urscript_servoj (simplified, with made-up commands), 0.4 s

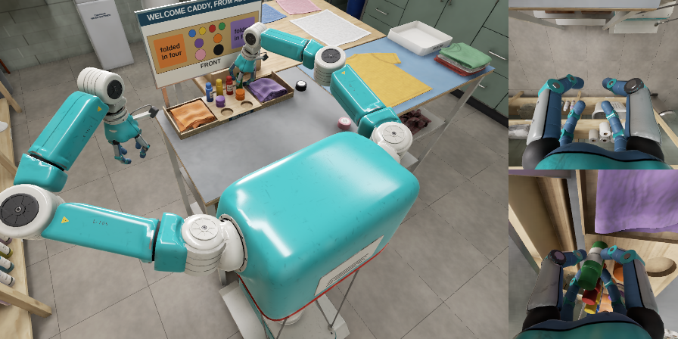R joints 102 34 -88 41 109 -71 -109, 694 -177 65, 27 17 -95, -70 71 -7, 30, tips 0 -22 123, 24 0 123, 0 22 123, -22 0 123. L joints 90 78 -55 107 -70 107 -82, 421 317 158, -1 -1 -100, -72 -70 1, 40, tips 0 27 123, 27 0 123, 0 -27 123, -27 0 123. Torso joints 325. Base. Camera -200 326 747, 52 -35 -78, -53 -85 2
right: servoj([1.7756, 0.5991, -1.5386, 0.7165, 1.9000, -1.2475, -1.8997])
right: rq_move(194)
right: set_thumb([0.000, -0.022, 0.123])
right: set_index([0.024, 0.000, 0.123])
right: set_middle([0.000, 0.022, 0.123])
right: set_ring([-0.022, 0.000, 0.123])
left: servoj([1.5747, 1.3673, -0.9633, 1.8688, -1.2170, 1.8627, -1.4314])
left: rq_move(174)
left: set_thumb([0.000, 0.027, 0.123])
left: set_index([0.027, 0.000, 0.123])
left: set_middle([0.000, -0.027, 0.123])
left: set_ring([-0.027, 0.000, 0.123])
set_torso([0.325])
set_base([0.000, 0.000, 0.0000])

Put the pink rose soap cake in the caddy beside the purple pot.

right: servoj([1.7764, 0.5989, -1.5375, 0.7148, 1.8998, -1.2487, -1.9005])
right: rq_move(119)
right: set_thumb([0.000, -0.040, 0.123])
right: set_index([0.041, 0.000, 0.123])
right: set_middle([0.000, 0.040, 0.123])
right: set_ring([-0.040, 0.000, 0.123])
